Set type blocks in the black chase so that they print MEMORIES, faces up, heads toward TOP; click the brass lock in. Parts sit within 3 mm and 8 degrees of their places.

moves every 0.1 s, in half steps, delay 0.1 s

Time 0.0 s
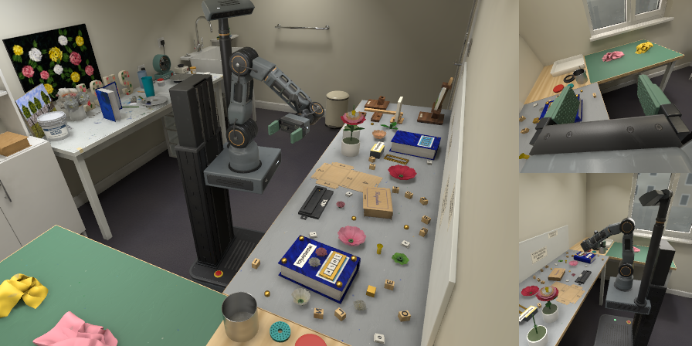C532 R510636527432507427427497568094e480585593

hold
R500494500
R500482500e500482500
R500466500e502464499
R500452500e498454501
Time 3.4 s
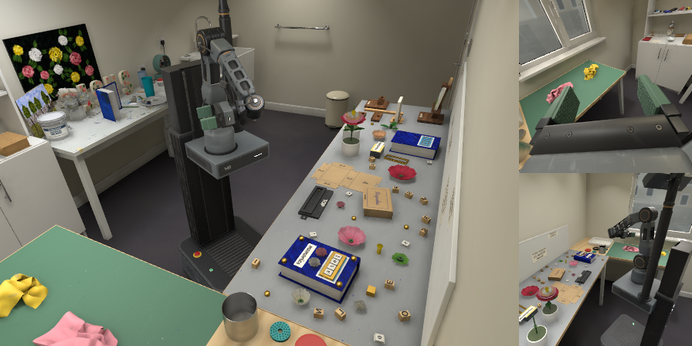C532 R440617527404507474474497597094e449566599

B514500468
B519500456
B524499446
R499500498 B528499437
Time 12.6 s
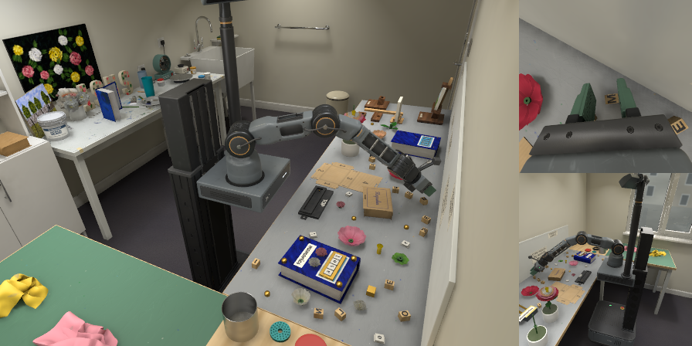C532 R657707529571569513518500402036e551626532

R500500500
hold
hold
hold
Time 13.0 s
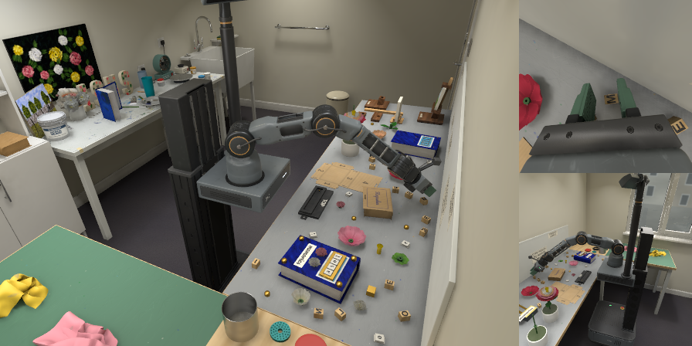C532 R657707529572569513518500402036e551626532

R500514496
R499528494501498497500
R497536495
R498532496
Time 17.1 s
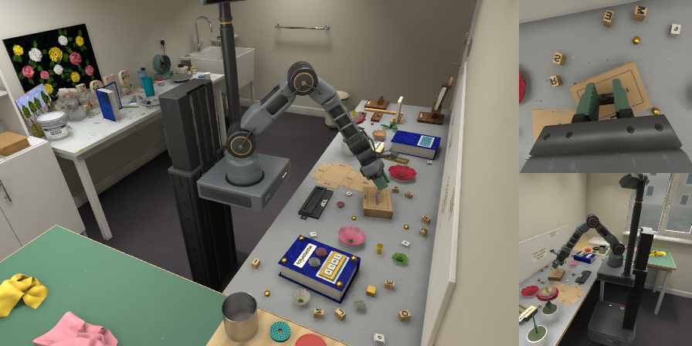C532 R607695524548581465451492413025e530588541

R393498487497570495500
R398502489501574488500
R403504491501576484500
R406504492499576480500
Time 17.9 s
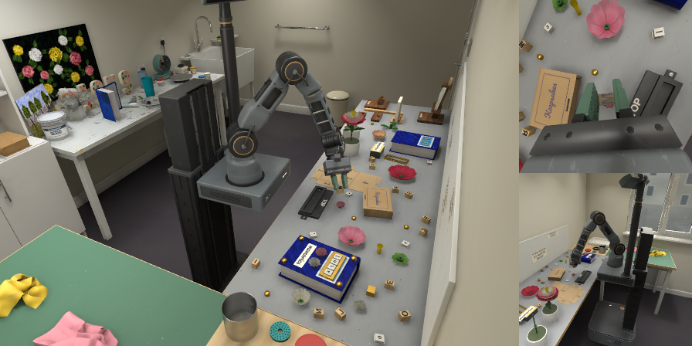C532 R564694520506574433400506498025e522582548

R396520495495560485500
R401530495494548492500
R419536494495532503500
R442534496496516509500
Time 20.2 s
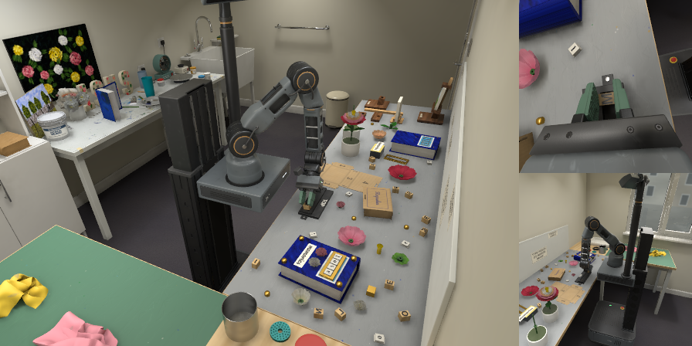C532 R532709519473568432413512547025e532592552

R502510495509500518500
R500510496505500509500
R498506496
R498502496
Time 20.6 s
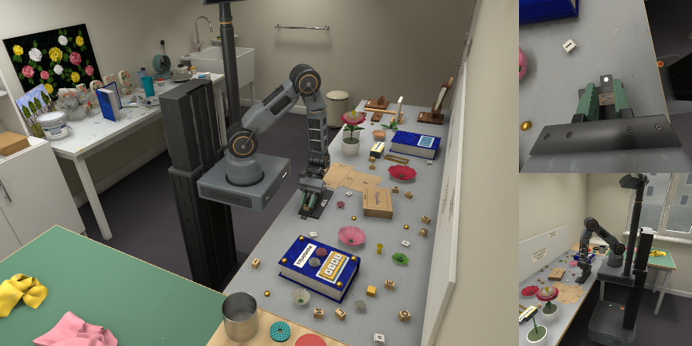C532 R533711518465568435412500547025e534594549

hold
R498502496
hold
hold
R500500500
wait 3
R500500500500500500510
R500500500500500500506
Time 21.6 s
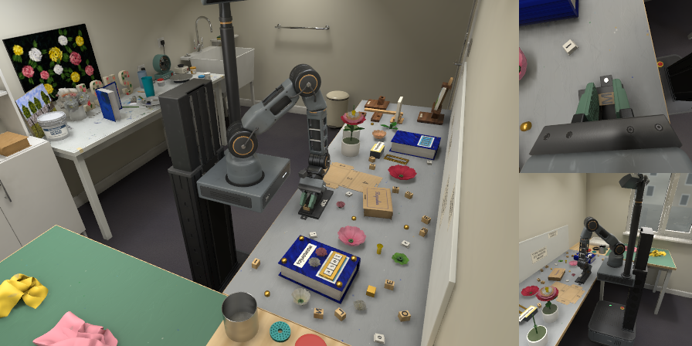C532 R533711518465568435412500547025e534594549

hold
hold
R500496500
R499486498
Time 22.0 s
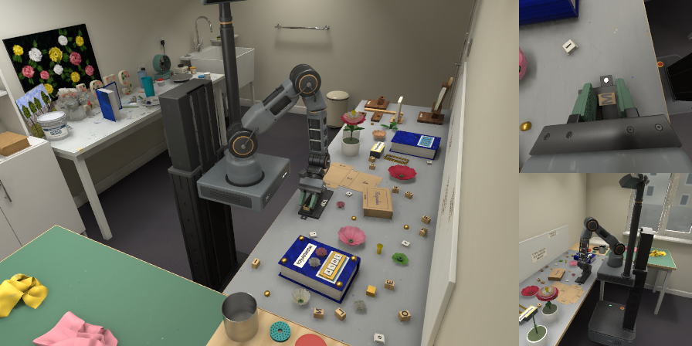C532 R533711518465568435412500547031e534594549

R509474495502504495500
R537458493503518479500
R563456491504536464500
R578474490506554459500
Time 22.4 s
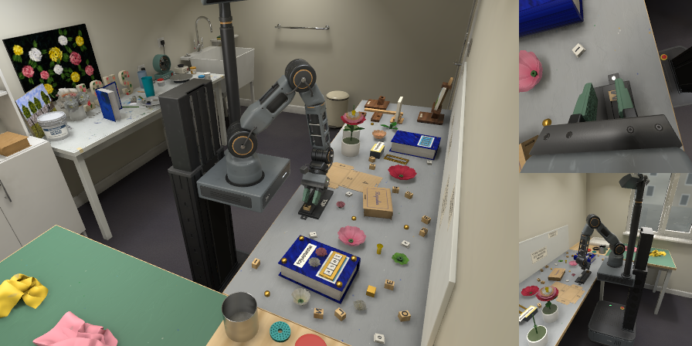C532 R538704517467572439417509555031e530589546

R584494489508564458500
R580502490509570460500
R572504492510572463500
R569504494512574467500
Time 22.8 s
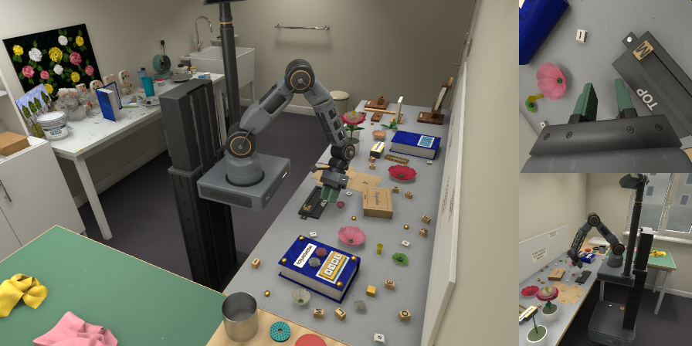C532 R555703514466585459458525587031e528587539

R567502495513574469500
R563502495514574470500
R561502496517574471500
R563502495519574475500
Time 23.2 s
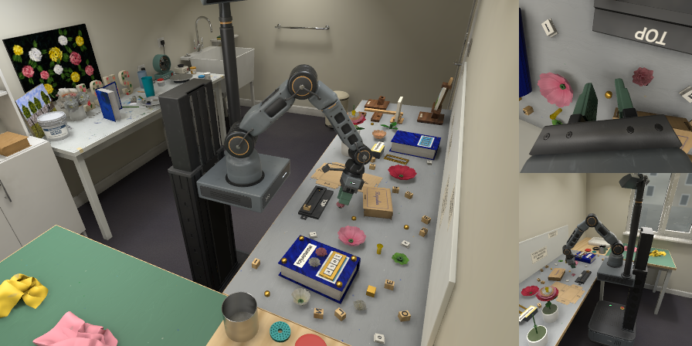C532 R569704513471595485517520597031e531590532

R563500495518576478500
R561500496519576479500
R563500497522574482500
R565500496525574483500
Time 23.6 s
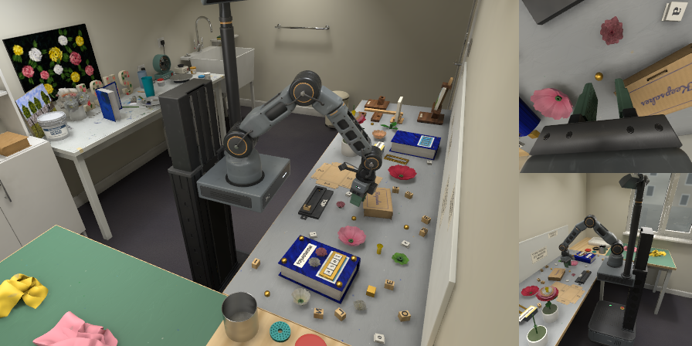C532 R582704512487599510568501573031e532593525

R564498494528574484500
R567498495529576485500
R569498494530574489500
R571498493533574490500
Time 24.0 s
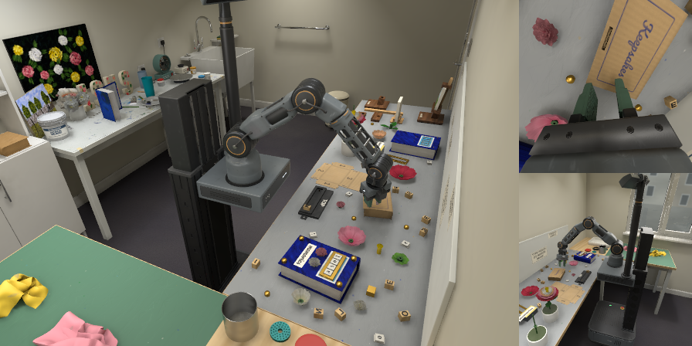C532 R597704510509595531596483524031e534598519

R574496491536574491500
R578496490538572492500
R587496489540570491500
R594496486542568490500
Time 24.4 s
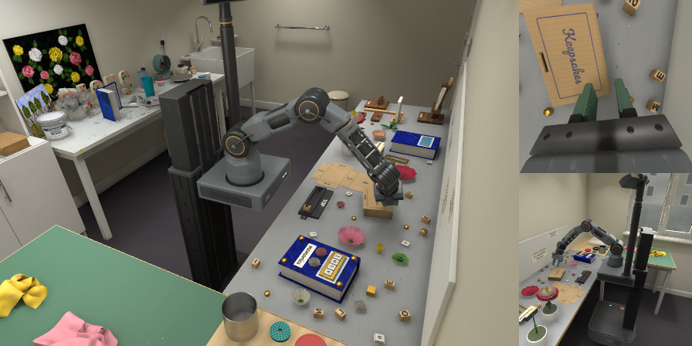C532 R613703508536583542591478465031e537604514

R602498484543564487500
R608502483539554484500
R605512485529540483500
R584526489519524484500
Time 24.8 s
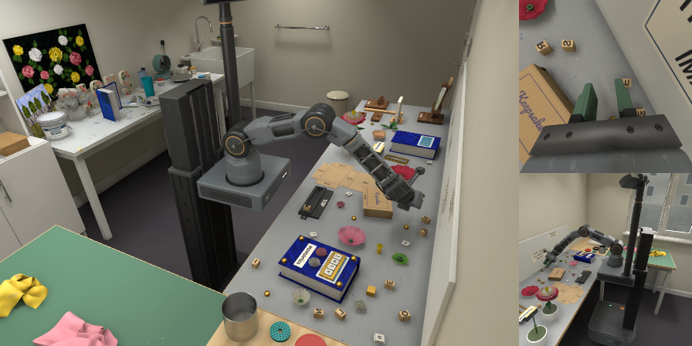C532 R635703503562566542565487425031e542617511

R559534492509512487500
R532528497
R513518500500502496500
hold
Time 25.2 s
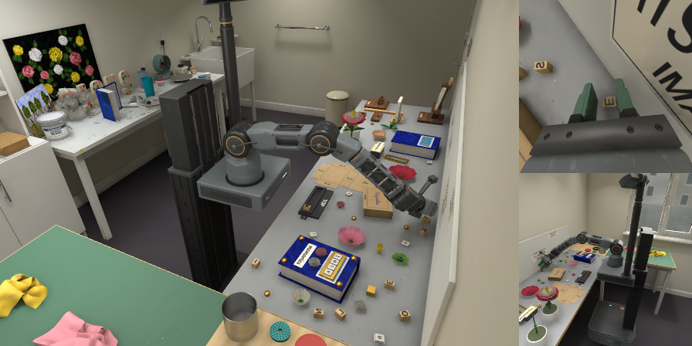C532 R646709501570558540557487419031e546632510

hold
R501500502
hold
hold
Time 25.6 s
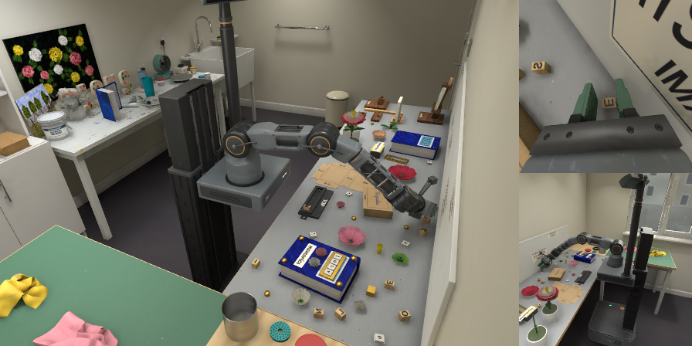C532 R646709501571558540556487418031e546634510

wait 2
R501508497498500501500
R500516496
R501522497500502500500
R499522498
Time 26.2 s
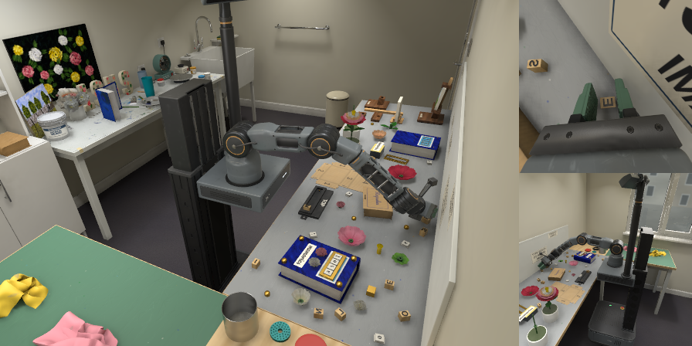C532 R647712501571559539556486419031e546635510

R500516500
R500510500
hold
hold
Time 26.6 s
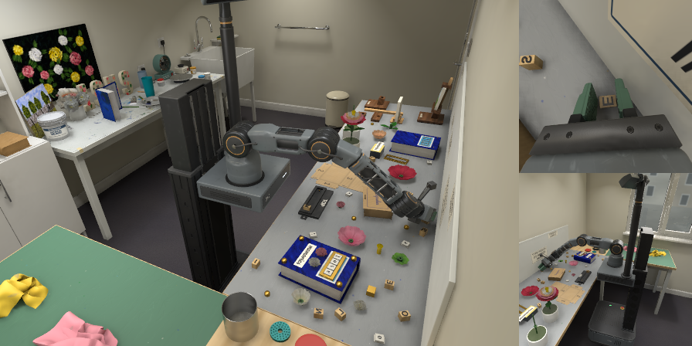C532 R647715501571558539556486418031e547638510

R500500500
hold
hold
hold
R500500500500500500489
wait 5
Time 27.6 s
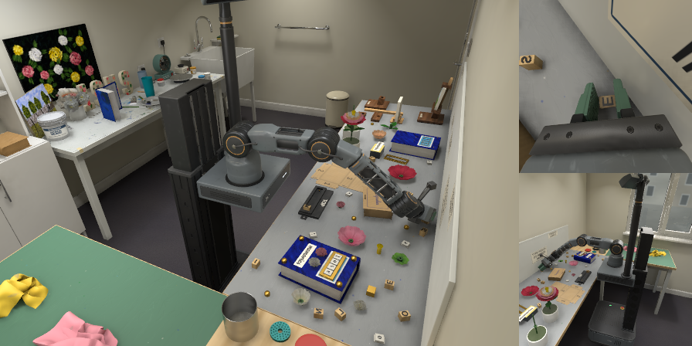C532 R647714501572558539556486418026e547638510

R500496500
R500486500
R498466501
R494442501
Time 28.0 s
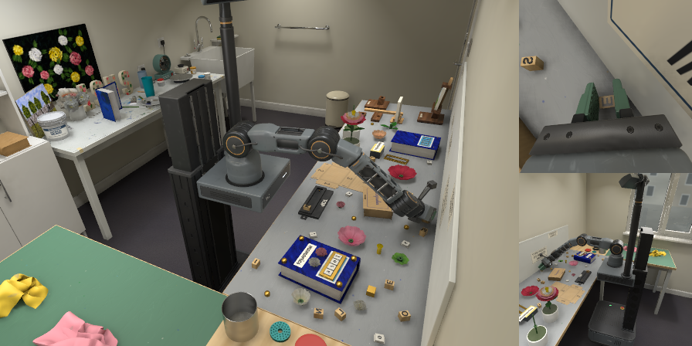C532 R647713501571558539556486418025e547637510

R478430505500498500500
R447434511500494500500
R420454519500492500500
R402478523500490500500
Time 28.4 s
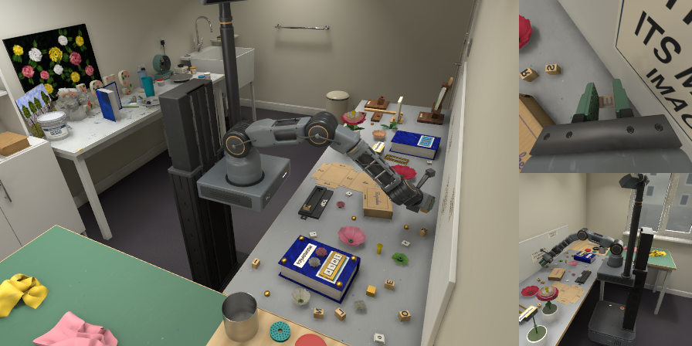C532 R641701502571558540557486419025e544621511

R394498525500486500500
R392504526500484500500
R392504526499484503500
R390502527499482503500
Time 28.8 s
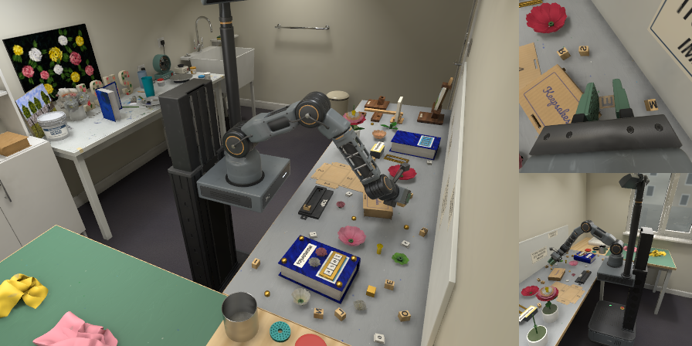C532 R620698508568558546564485424025e536605511

R390502527500480500500
R389504525500480500500
R391504524501480502500
R390504527501478502500
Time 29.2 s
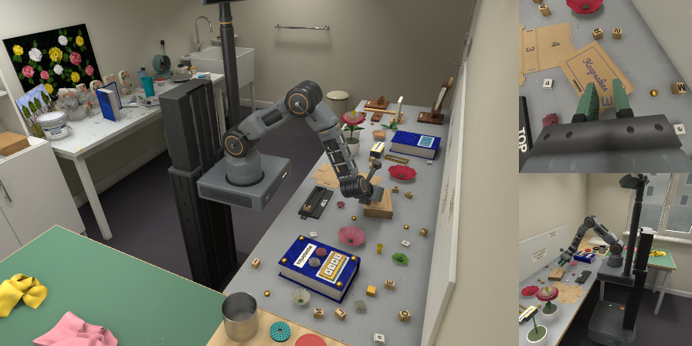C532 R596698514561558553573485433025e528596510

R392504526500480500500
R392502526500482500500
R389502525500482500500
R389504525499484503500
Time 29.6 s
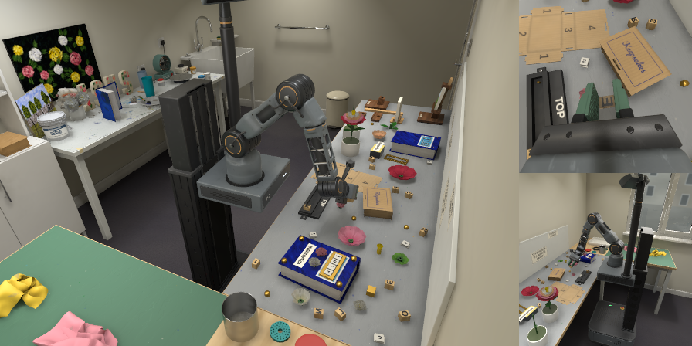C532 R574698520553558561581485444025e521590508

R391506524499486503500
R391506524500488500500
R401512521500492500500
R421520518
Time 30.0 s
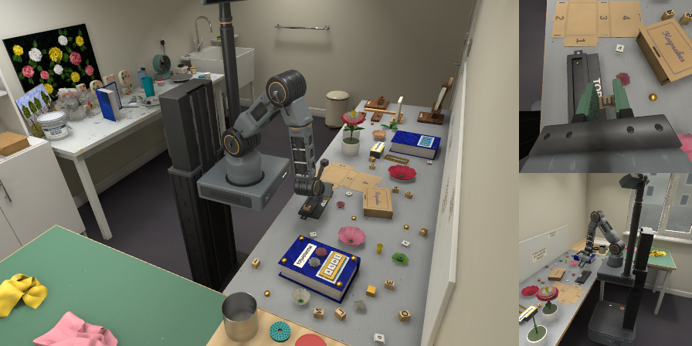C532 R550698526547559566586485452025e514586505

R448524513501496502500
R471520506
R487514502
hold
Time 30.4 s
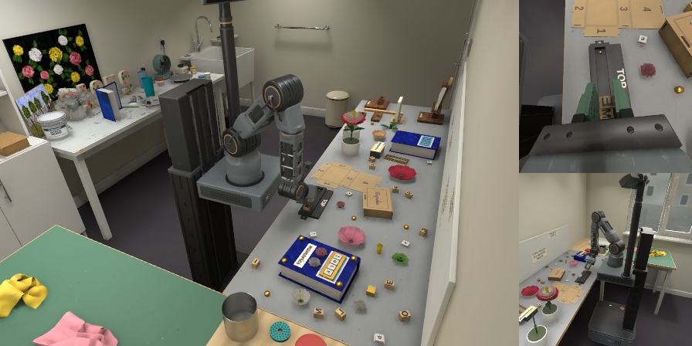C532 R538702529545558568588486454025e512588500

hold
R500500500
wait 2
R499510503
R499522507501502502500
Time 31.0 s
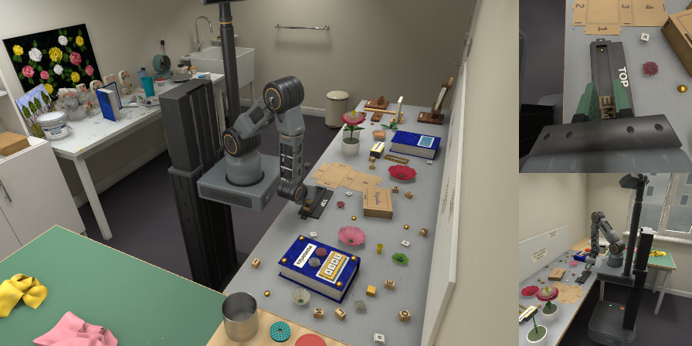C532 R538703529545558568588486454025e512589500

R501524506
R501520502
R499514498
R499510498
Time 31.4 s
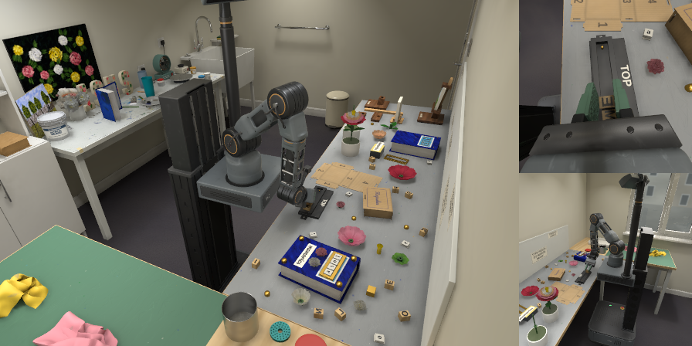C532 R538707530545558568587487453025e516593497

R498506501
R496504502501500502500
R500504500506500512500
R504508498511500521500
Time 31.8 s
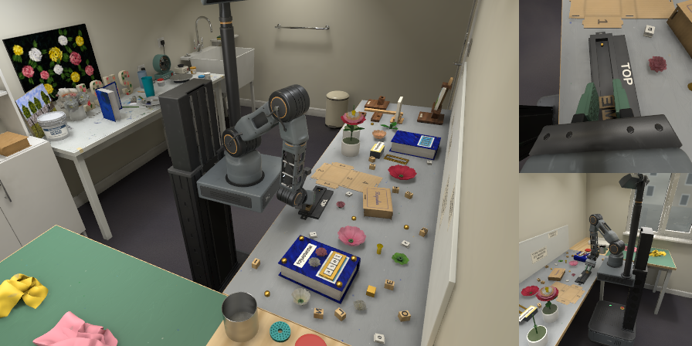C532 R538709530545558567587487453025e516595496

R502510499509500518500
R499508498505500509500
R498506496
R498504496501500502500
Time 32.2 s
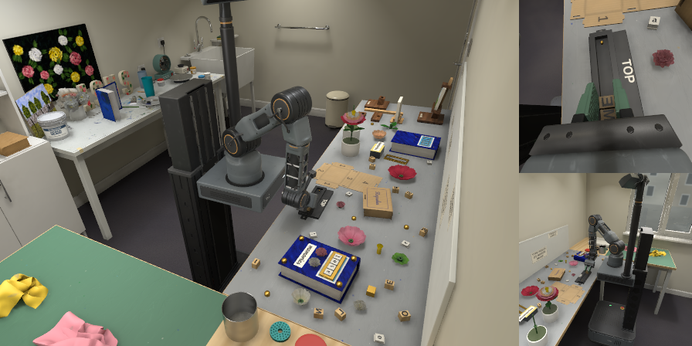C532 R538710530539559571588499453025e518596496

R496502497
hold
hold
R500500500500500500500
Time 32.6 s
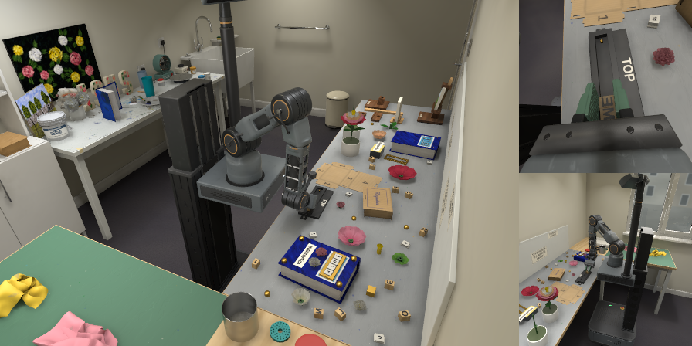C532 R538711529539558572588500452025e518597495

hold
hold
hold
R500500500500500500510
R500500500500500500507
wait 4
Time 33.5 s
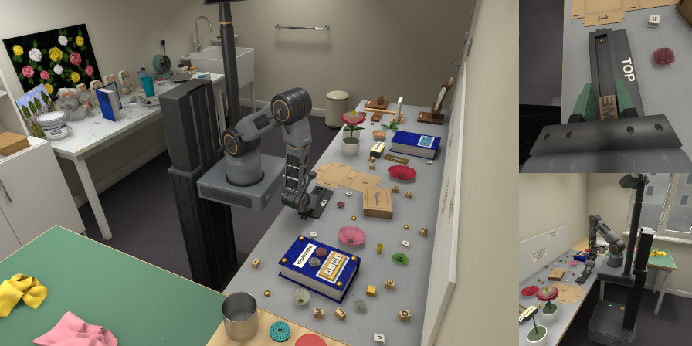C532 R538711529539558572588500452035e518597495

hold
R500492500
R499482498498498501500
R514466493489488492500
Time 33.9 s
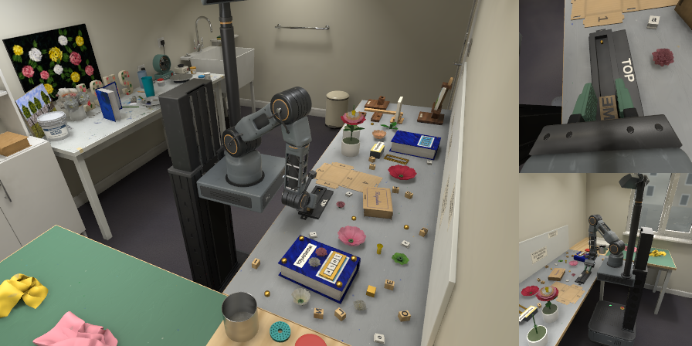C532 R538709529539558571588500453032e517596496

R537452484478474480500
R554462479470456473500
R561482474468442472500
R561498474467436474500
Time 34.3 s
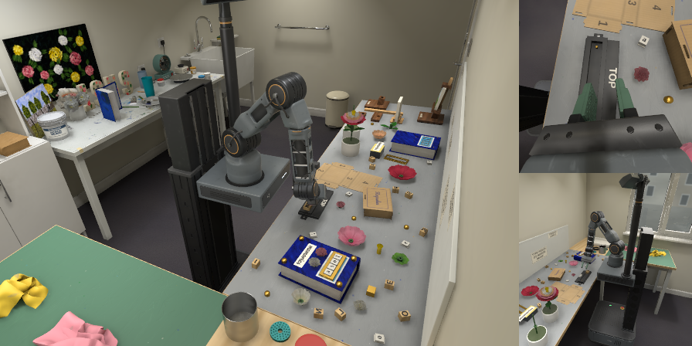C532 R546702525530566569595480477032e515587504

R554502475466434477500
R549502477467432479500
R545502477468432481500
R544504476466432481500
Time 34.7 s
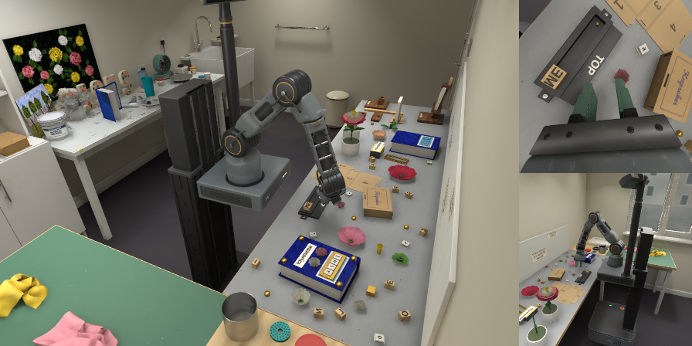C532 R558702519509579561589466531032e520588510

R542504476465432484500
R539502476466432486500
R539502476467432488500
R539502476465430489500
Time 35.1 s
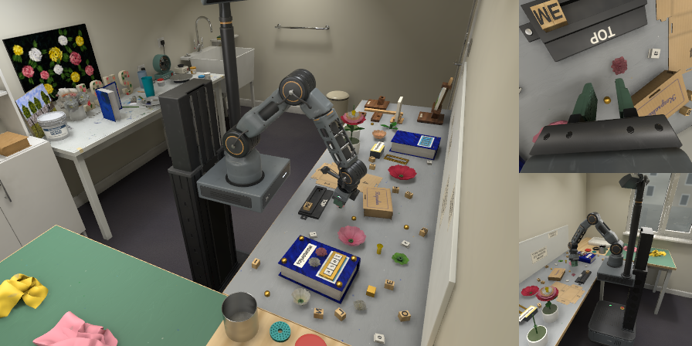C532 R566703514492592539556471578032e525589516

R539502476466430490500
R539500476465430493500
R541500475466430495500
R541500475467430497500
